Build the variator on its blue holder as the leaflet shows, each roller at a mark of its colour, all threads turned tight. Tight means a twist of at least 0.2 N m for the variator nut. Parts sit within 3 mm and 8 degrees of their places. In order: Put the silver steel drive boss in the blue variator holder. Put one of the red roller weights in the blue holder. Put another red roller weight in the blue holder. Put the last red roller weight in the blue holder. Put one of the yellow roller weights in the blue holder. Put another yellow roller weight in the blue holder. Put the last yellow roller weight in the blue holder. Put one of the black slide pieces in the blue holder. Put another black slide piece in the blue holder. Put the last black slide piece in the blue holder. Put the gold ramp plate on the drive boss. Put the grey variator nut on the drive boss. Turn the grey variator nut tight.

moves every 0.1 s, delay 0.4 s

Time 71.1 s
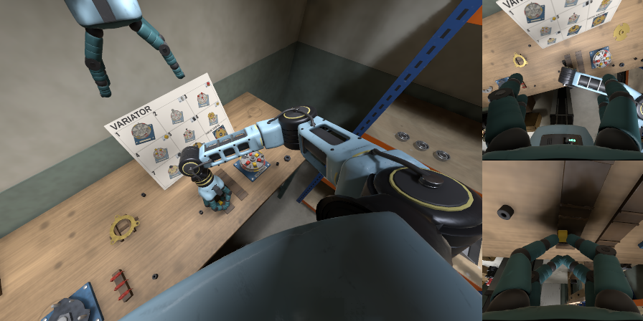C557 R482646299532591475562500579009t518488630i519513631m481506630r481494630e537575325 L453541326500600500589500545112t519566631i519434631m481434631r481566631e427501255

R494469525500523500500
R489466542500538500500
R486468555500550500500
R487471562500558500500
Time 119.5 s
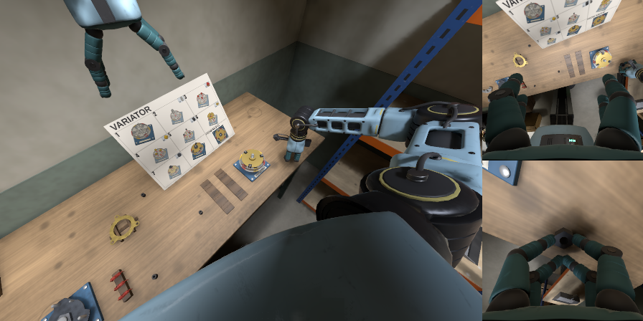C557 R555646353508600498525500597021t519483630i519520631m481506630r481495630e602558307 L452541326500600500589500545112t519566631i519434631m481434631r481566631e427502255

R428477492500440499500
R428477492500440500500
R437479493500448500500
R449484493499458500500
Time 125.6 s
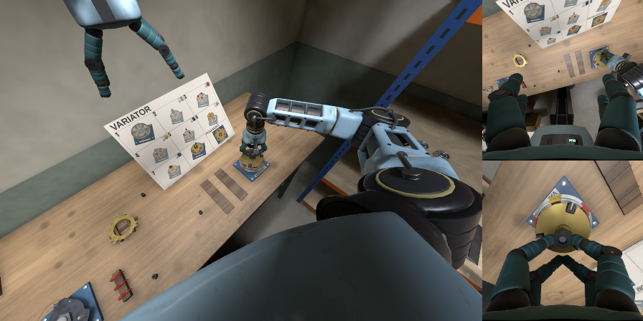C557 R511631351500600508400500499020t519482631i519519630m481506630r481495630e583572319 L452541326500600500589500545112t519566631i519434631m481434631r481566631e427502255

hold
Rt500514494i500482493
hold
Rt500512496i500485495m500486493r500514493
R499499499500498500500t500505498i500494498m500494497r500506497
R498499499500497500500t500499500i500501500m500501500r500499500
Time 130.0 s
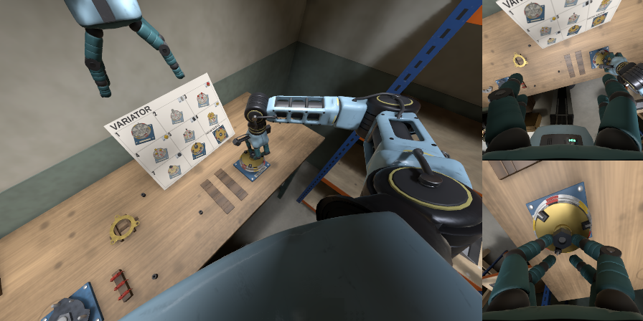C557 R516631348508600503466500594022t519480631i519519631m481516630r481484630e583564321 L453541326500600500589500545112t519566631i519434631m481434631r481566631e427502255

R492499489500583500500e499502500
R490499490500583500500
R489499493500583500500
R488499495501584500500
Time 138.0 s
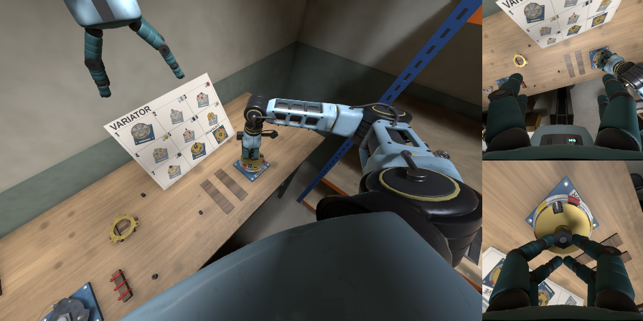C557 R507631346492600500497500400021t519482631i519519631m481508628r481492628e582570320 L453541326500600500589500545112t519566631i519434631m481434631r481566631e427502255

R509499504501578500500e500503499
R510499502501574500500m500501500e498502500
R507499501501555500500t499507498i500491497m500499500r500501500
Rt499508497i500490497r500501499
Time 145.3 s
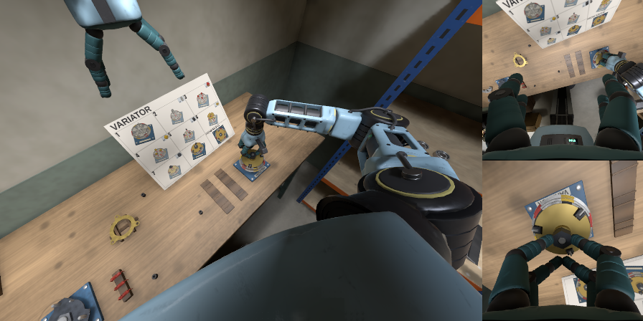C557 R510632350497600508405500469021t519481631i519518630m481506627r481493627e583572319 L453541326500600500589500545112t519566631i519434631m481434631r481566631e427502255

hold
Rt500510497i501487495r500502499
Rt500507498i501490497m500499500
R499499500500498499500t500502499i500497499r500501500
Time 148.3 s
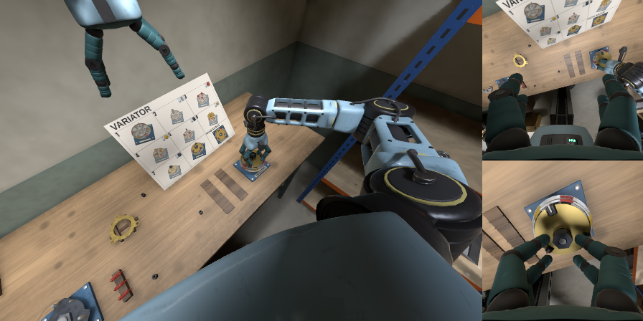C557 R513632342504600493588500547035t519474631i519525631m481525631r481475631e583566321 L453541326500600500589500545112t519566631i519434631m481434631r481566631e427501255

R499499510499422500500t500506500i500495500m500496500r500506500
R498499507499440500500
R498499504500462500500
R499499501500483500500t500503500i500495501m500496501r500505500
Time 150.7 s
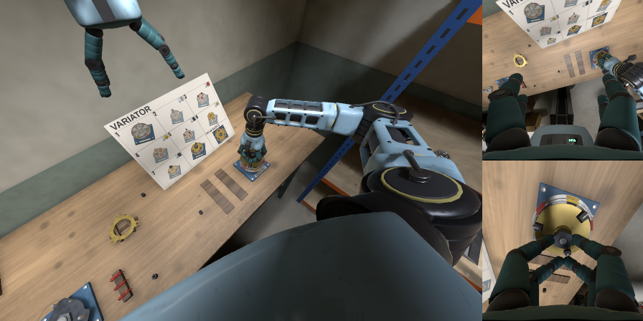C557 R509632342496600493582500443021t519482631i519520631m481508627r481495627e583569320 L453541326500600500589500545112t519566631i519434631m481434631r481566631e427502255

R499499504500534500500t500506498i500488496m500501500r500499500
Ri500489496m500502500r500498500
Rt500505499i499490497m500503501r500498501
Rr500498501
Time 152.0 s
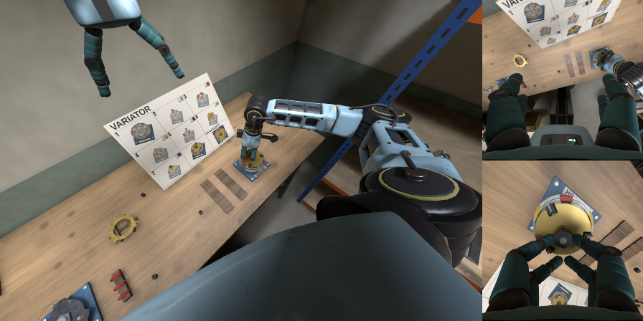C557 R507632347492600502484500401023t519481631i519521631m481510628r481493628e583570320 L452541326500600500589500545112t519566631i519434631m481434631r481566631e427502255

R503499490500437500500i500499500r500493501
R504499490500435500500r500496501
R505499491499437500500t500505500i500494500m500496501r500504501
R504499493499451500500m500496501r500504501
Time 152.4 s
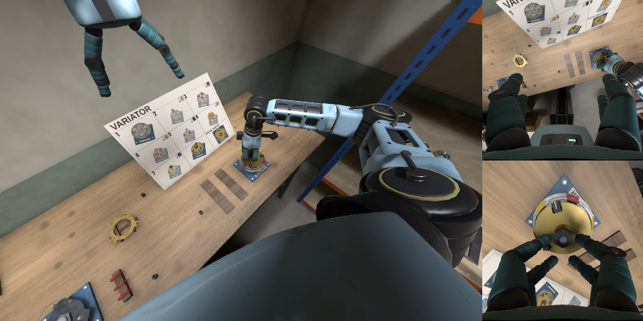C557 R507632346492600500509500400035t519475631i519526631m481519630r481482630e583570320 L453541326500600500589500545112t519566631i519434631m481434631r481566631e427501255

R503499495499469500500t500505500i500494500m500496500r500505500
R502499497500484500500t500505500i500494500m500495500r500505500
Rt500502500i500496499m500496499r500504499
Rt500505498i500490497m500490497r500510497
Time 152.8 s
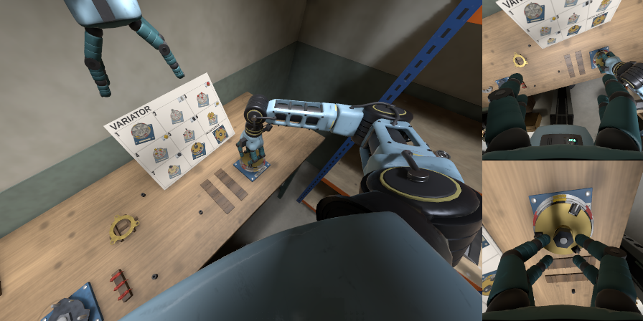C557 R508632343495600494574500433030t519477631i519524631m481522631r481478631e583569320 L453541326500600500589500545112t519566631i519434631m481434631r481566631e427501255

Rt500510496i500483493m500485494r500515494
Rt500511495i500481492m500484493r500516493
R499499499t500513496i500479492m500487495r500513495
Rt500512496i500480492m500493497r500507497
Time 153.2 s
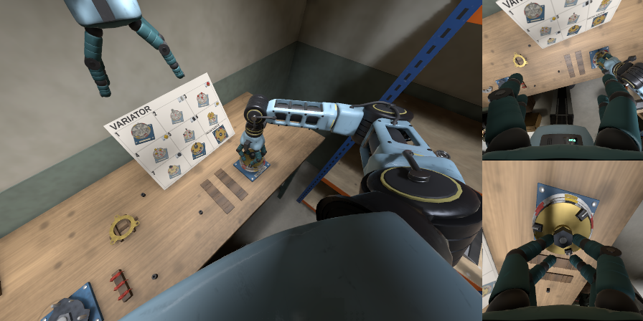C557 R509632342496600493586500448023t519481631i519521632m481518631r481482631e583569320 L453541326500600500589500545112t519566631i519434631m481434631r481566631e427502255

Ri500481493m500494498
R499499499500501500500t500513495i500478491m500491496r500509496
R498499500500508500500t500522490i500465481m500479487r500520487
R498499500500515500500t500527486i500459474m500473481r500527481
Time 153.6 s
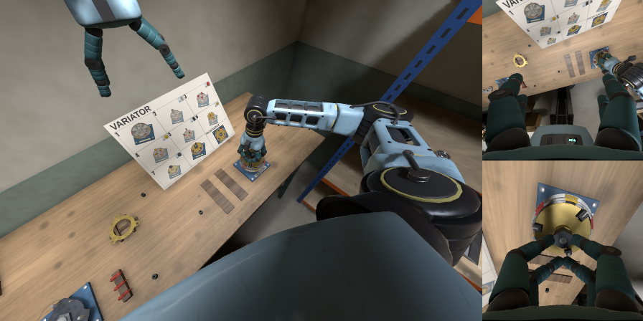C557 R509632342496600493586500449020t519483630i519519631m481506627r481494627e583569320 L453541326500600500589500545112t519566631i519434631m481434631r481566631e427502255

R497499501501521500500i500458473m500473480r500527480e499498501
R497499501501524500500t500527486m500473480r500528480
R497499501501525500500i500458473
R497499501500525500500r500527480
R497499502500526500500
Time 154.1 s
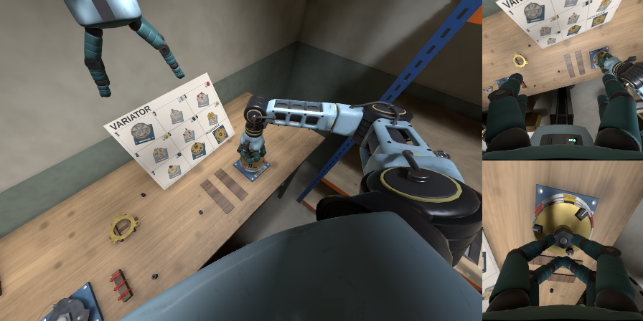C557 R508632342495600493581500442019t519484630i519519631m481505627r481495627e583569320 L453541326500600500589500545112t519566631i519434631m481434631r481566631e427501255

R497499502500526500500
R497499502501526500500
R497499502501525500500
R498499501501521500500
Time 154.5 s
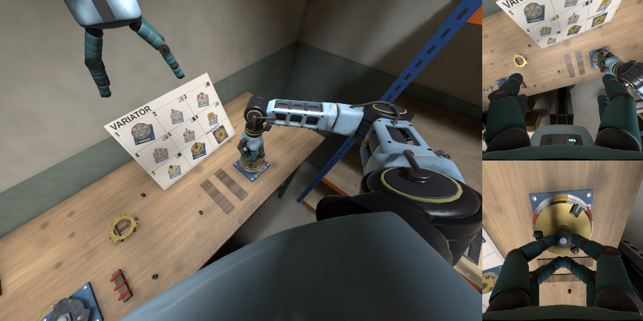C557 R508632343494600495564500423019t518484630i519519631m481505627r481495627e583569320 L453541326500600500589500545112t519566631i519434631m481434631r481566631e427501255

R498499501500517500500
R499499500500513500500
R499499500500511500500
R499499500501510500500
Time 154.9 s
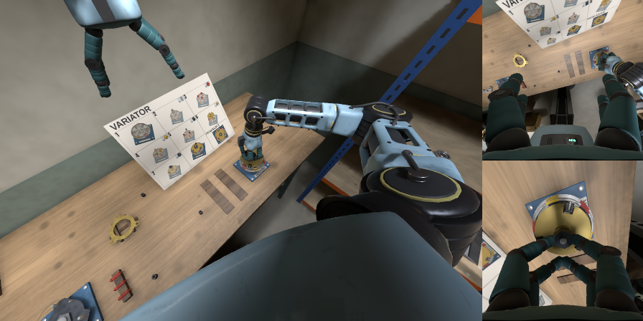C557 R507632344493600497541500409019t517484630i519519631m481505627r481495627e582569320 L453541326500600500589500545112t519566631i519434631m481434631r481566631e427501255

R499499500501510500500
R499499500500510500500
R500499498500498500500
R500499498500496500500
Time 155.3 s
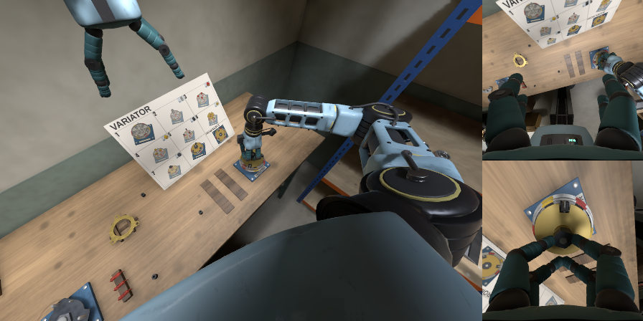C557 R507632345492600497529500404019t517483630i519519631m481505627r481495627e583569320 L453541326500600500589500545112t519566631i519434631m481434631r481566631e427501255

Ri499458473
Ri499458473
Ri498458473
R500499498500497500500i498458473
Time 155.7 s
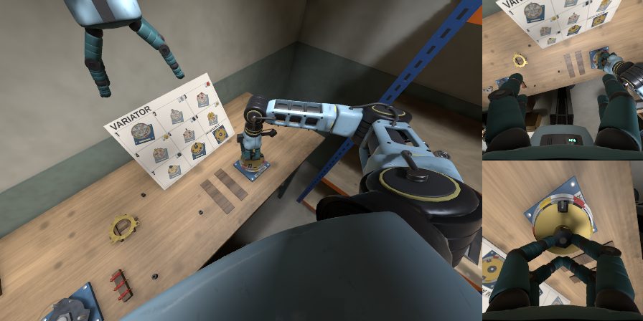C557 R507632345492600498525500403019t517483630i519519631m481505627r481495627e583570320 L453541326500600500589500545112t519566631i519434631m481434631r481566631e427501255

R501499496500485500500i498458473
R502499495500473500500i498458472
R503498493500463500500i498458472
R504498493500458500500i498458472
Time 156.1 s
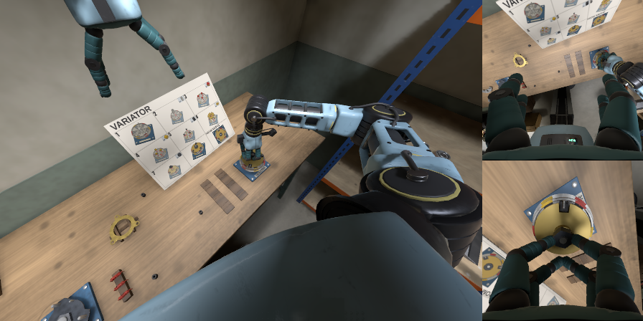C557 R507632345492600498528500404019t517483630i519519631m481505627r481495627e583570320 L453541326500600500589500545112t519566631i519434631m481434631r481566631e427501255

R505499493500456500500i498458472
R505499494500455500500i498458472
R505499494500455500500i498458472
R505499495500458500500i498458472
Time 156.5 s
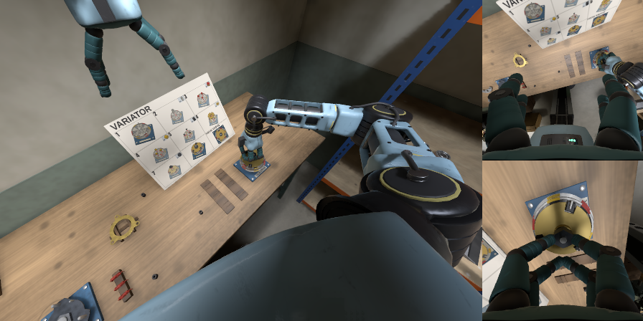C557 R508632344493600495553500415019t519484630i519519631m481505627r481495627e583569320 L453541326500600500589500545112t519566631i519434631m481434631r481566631e427501255

R504499496500470500500i498458472
Ri498458472
Ri499458472
Ri499458472
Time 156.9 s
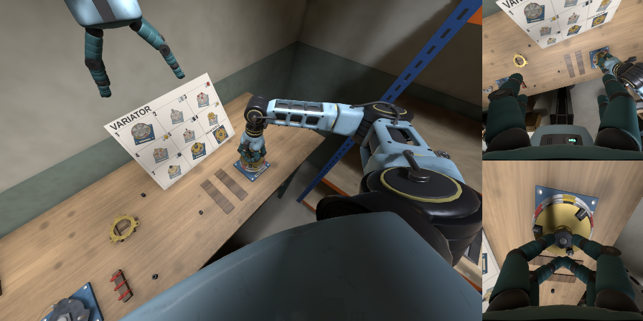C557 R509632342496600493585500447019t520483630i519519631m481505627r481495627e583569320 L453541326500600500589500545112t519566631i519434631m481434631r481566631e427501255

Ri499458472
Ri499458472
R500499498500503500500i499458472
R499499499500510500500i499458472
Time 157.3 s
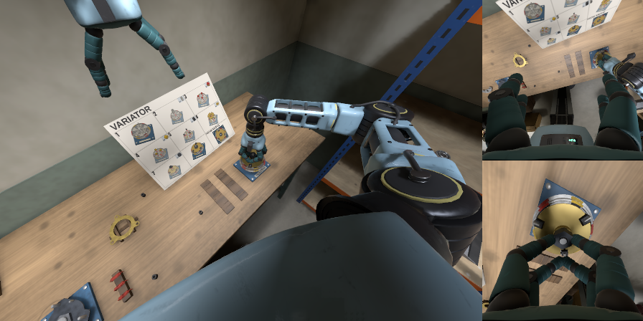C557 R510632342497600492594500465019t519483630i519519631m481505627r481495627e583568320 L453541326500600500589500545112t519566631i519434631m481434631r481566631e427501255

R497499499500517500500i499458472
R497499499501523500500i499458472
R496499500501526500500i499458472
R496499500501527500500i499458472
R496499500500527500500i499458472
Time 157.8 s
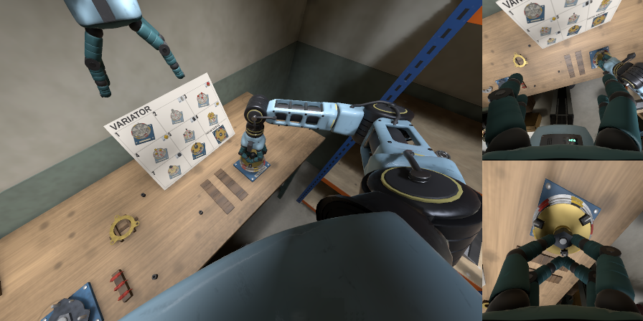C557 R510632342497600492593500464019t519483630i519519631m481505627r481495627e583568320 L453541326500600500589500545112t519566631i519434631m481434631r481566631e427501255

R497499500500526500500i499458472
R497499501500526500500i499458472
R497499501500526500500i499458472
R497499501500527500500i499458472
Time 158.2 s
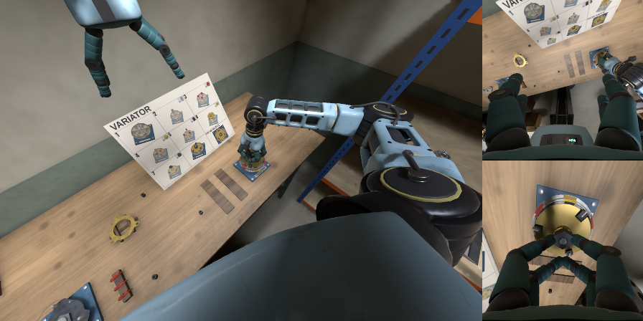C557 R509632342495600493582500442019t519483630i519519631m481505627r481495627e583569320 L453541326500600500589500545112t519566631i519434631m481434631r481566631e427501255

R497499501501527501500i499458472
R497499501501527500500i499458472
R498499501501526500500i499458472e500498501
R498499501500526500500i499458472
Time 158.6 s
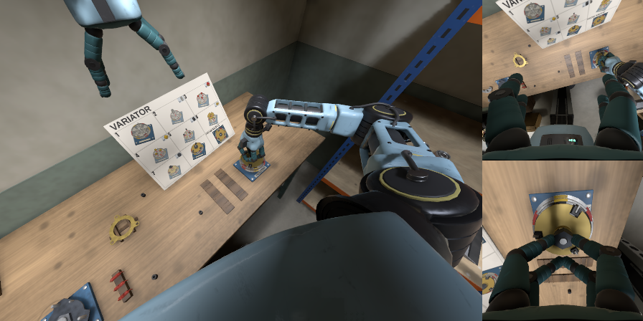C557 R508632343494600495561500421019t519483630i519519631m481505627r481495627e583570319 L453541326500600500589500545112t519566631i519434631m481434631r481566631e427501255

R498499502500526500500i499458472
R498499502500527500500i499458472
R498499502500527500500i499458472
R498498502501527500500i499458472
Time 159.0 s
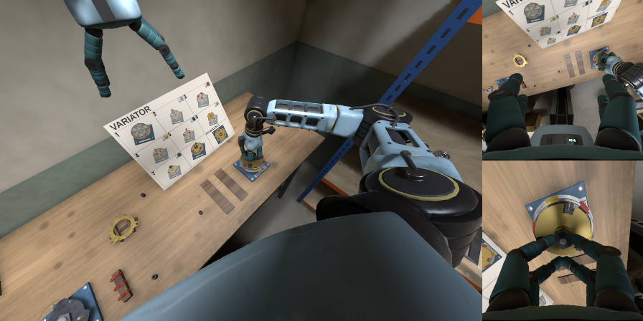C557 R507632344493600497537500407019t519483630i519519631m481505627r481495627e583569319 L453541326500600500589500545112t519566631i519434631m481434631r481566631e427501255

R498498502501527500500i499458472
R499498502501527500500i499458472
R499498502500527501500i499458472
R499499502500525501500i498458472
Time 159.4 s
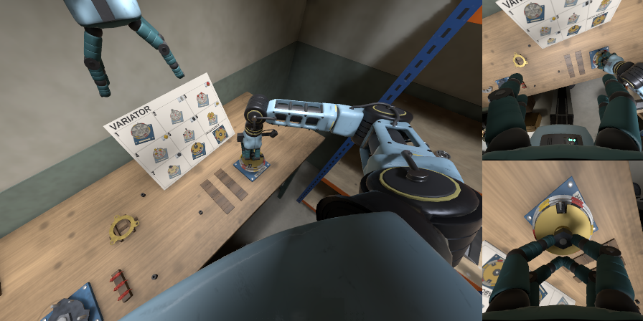C557 R507632345492600499514500401019t518483630i519518631m481505627r481495627e583569319 L453541326500600500589500545112t519566631i519434631m481434631r481566631e427501255

R500499501500521500500i498458472
R500499501501517500500i498458472
R500499500501513500500i498458472
R500498500501511500500t502527486i498458472
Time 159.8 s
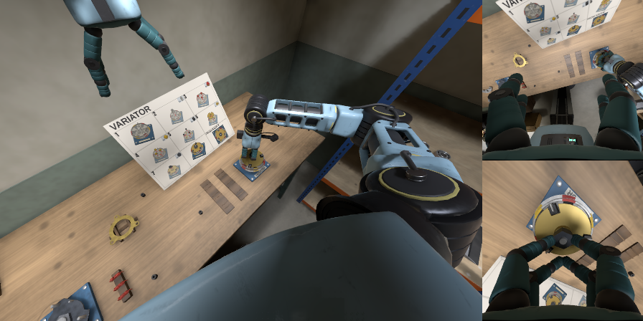C557 R507632347492600501487500401019t518483630i519518631m481505627r481495627e583570319 L452541326500600500589500545112t519566631i519434631m481434631r481566631e427501255

R500499500500511500500i498458472
R500499500500510500500i498458472
R500499498500498500500i498458472
Ri498458472
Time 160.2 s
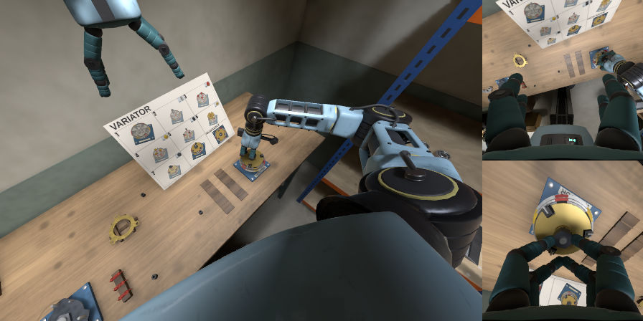C557 R507632347492600503469500405019t517483630i519519631m481505627r481495627e583570319 L453541326500600500589500545112t519566631i519434631m481434631r481566631e427501255

Ri498458472
Ri497458472
Ri497458472
Ri497458472
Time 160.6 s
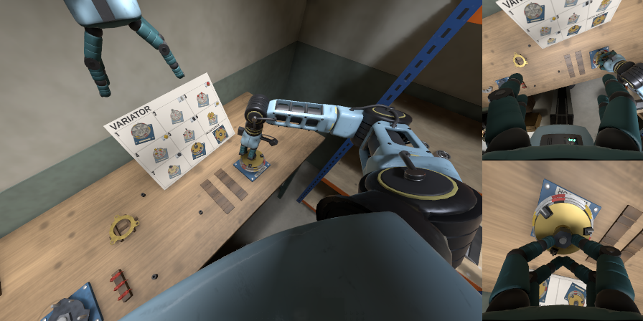C557 R507632348492600503462500407019t517483630i519519631m481505627r481495627e583571319 L453541326500600500589500545112t519566631i519434631m481434631r481566631e427501255

Rt501520491i498468483m500480487r500520487
Rt500506498i499490497m500494497r500506497
R500498499t500499500i500501500m500501500r500499500
Rt500497500i500503500m500503500r500497500
Rt500495500i500505500m500506501r500494501
Rt501489500i500510499m500516502r500484502
